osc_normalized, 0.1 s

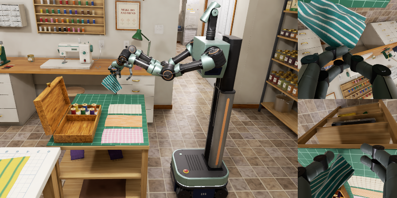R 673 -186 976, 27 27 -92, -96 13 -24, 45, tips 0 -31 145, 12 30 147, -12 30 146. L 756 -56 1056, 43 -58 -69, 90 20 40, 0, tips 0 1 142, 12 -7 145, -12 5 143. Base. Camera 602 1663 1582, -7 -92 -40, -100 6 3

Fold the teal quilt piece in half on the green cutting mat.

[0.000, 0.000, 0.000, 0.000, 0.000, 0.000, 0.30, 0.000, 0.000, 0.000, 0.000, 0.000, 0.000, 0.000, 0.000, 0.000, 0.000, 0.000, 0.000, 0.000, 0.000, 0.000, 1.00, 0.000, 0.000, 0.000, 0.000, 0.000, 0.000, 0.000, 0.000, 0.000, 0.000, 0.000, 0.000]
